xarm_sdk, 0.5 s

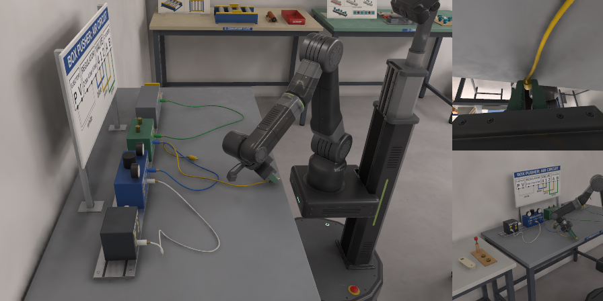R 318 198 23, -58 -28 -76, 44 -90 0, 13. Base. Camera 559 1241 791, -7 -84 -53, -100 6 3
arm.set_servo_cartesian([317.9, 198.4, 22.9, 179.9, 40.1, 26.1])
arm.set_gripper_position(97)
base.move(0.0, 0.0, 0.0)

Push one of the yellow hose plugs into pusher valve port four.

arm.set_servo_cartesian([335.0, 190.1, 84.0, 179.9, 36.5, 13.2])
arm.set_gripper_position(1)
base.move(0.1, 0.0, 0.0)
